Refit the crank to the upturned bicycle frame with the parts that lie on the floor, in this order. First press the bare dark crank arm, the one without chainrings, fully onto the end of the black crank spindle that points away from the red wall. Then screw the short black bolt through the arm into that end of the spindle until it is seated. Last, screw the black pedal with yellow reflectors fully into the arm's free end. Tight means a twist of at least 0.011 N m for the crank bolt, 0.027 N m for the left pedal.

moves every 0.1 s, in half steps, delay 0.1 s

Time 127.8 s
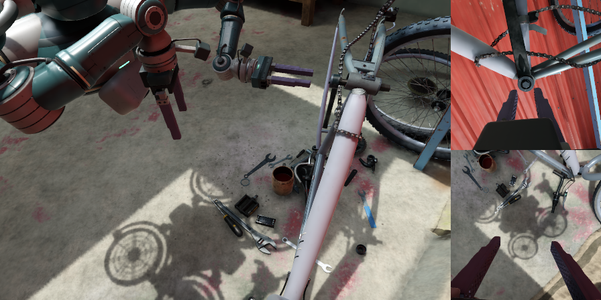C547 R461605363501600501496501400080e417559331 L541611401594503465534475590026e492578468

L500526503496494508500
L499550506494490516500
L496572508492484523500
L493586510490480527500
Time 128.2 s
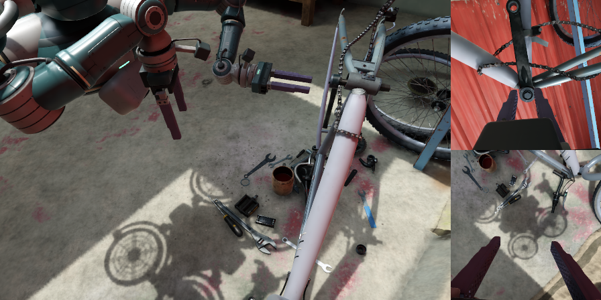C547 R461605363501600501496501400080e418559331 L541620402595511471530482594026e493582465

L485592510489480530500
L479594512490478531500
L475592513491476529497
L472594513491476529500
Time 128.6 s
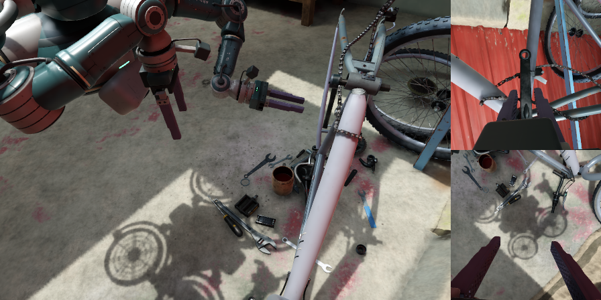C547 R461605363501600501496501400080e418559331 L537639405594530485517494598026e492590458

L468592510491476529500e493532466
L464588511489476530495
L461586511491474529500
L457586511491474529500
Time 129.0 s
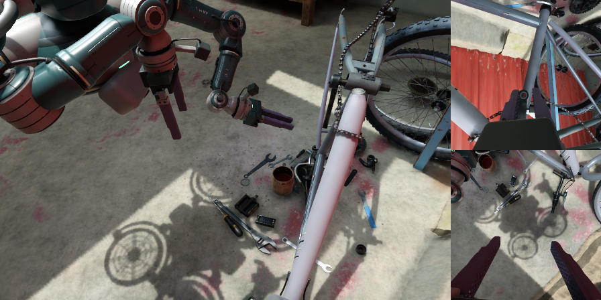C547 R461605363501600501496501400080e418559331 L530658407588548499500503600020e490597451

L453584509490474527500
L451578510490474527500
L448578510490474527500
L447576508490474527500
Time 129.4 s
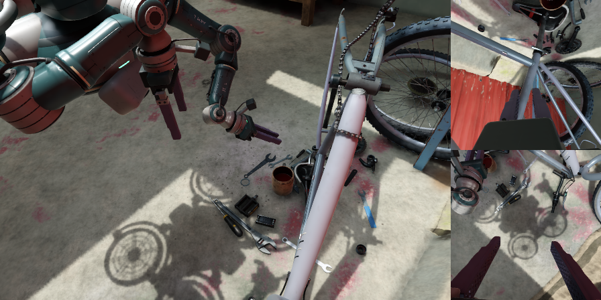C547 R461605363501600501496501400080e418559331 L520675409576564511479508598020e485605447

L444574508491474526500
L441572507491472526500
L439570507491472526500
L434568508491472526500
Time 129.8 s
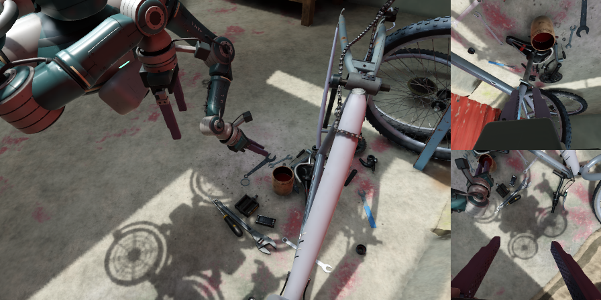C547 R461605363501600501496501400080e418559331 L508691411560577520459508591020e479610442

L433566509491472526500
L431562507491472526500
L430558508491472526500
L433552506492474523500
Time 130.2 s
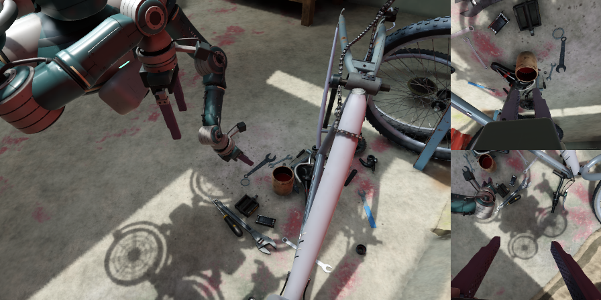C547 R461605363501600501496501400080e418559331 L493704413540588526440504580020e473615439

L440546506494476519500
L453532504495482513500
L470520502497488510500
hold
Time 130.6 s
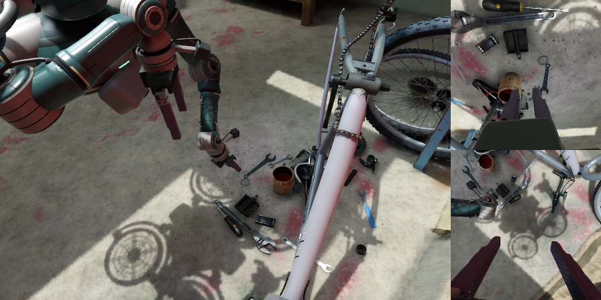C547 R461605363501600501496501400080e417559331 L483711414527592527429500571020e469617437

hold
L500500500
L500500500
hold
R500506500e500504500 L500504500e506504498
R500516500e500514500 L500514500500498500500e506512498
